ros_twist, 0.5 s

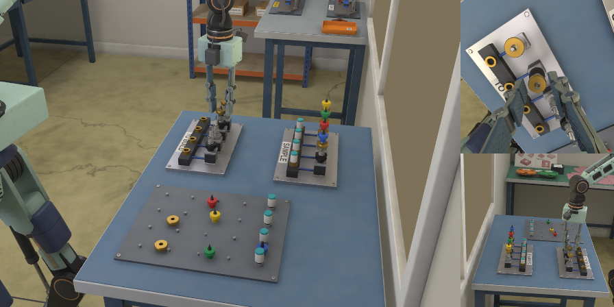R 460 392 101, 0 0 -100, 99 -14 0, 35. Base. Camera 863 -750 673, -27 82 -51, 95 31 0

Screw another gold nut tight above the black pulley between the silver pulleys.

twist: {linear: {x: 0.001, y: 0.000, z: 0.001}, angular: {x: -0.01, y: -0.01, z: 2.08}}
gripper: {position: 0.035}
cmd_vel: {linear: {x: 0.000, y: 0.000}, angular: {z: 0.000}}
